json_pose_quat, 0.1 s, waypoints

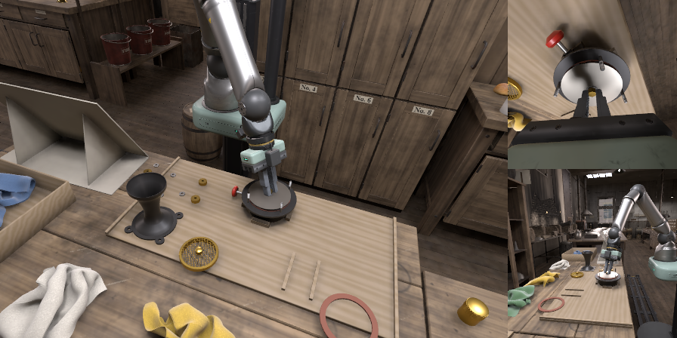R 441 326 82, 18 33 -93, -88 48 0, 13. Camera 1011 462 610, -74 -24 -62, -36 93 6
{"arm": {"position": [0.441, 0.326, 0.082], "rotation": [0.164, -0.502, 0.843, 0.098], "gripper": 0.013}}

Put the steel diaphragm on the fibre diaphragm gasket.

{"arm": {"position": [0.441, 0.326, 0.077], "rotation": [0.163, -0.503, 0.843, 0.099], "gripper": 0.000}}
